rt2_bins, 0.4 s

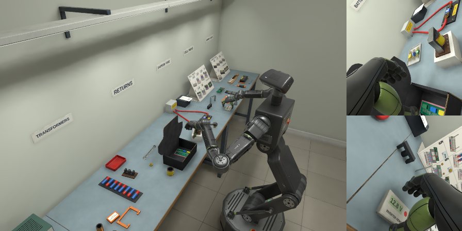R 559 -515 34, 13 -35 -93, 97 22 6, 73, tips 15 4 125, 21 91 126, 4 93 125, -12 93 122, -28 94 107. L 477 260 192, 30 2 -95, -77 59 -23, 64, tips 15 -7 125, 21 -86 126, 4 -86 125, -12 -87 122, -28 -89 109. Base. Camera -280 1455 1185, 53 -68 -52, -79 -61 -1

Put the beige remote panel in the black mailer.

0 131 122 111 128 128 128 53 128 123 128 128 131 128 128 128 128 128 128 128 128 128 128 128 128 128 128 128 128 85 128 128 128 128 128 128 128 128 128 128 128 128 128 128 128 128 128 128
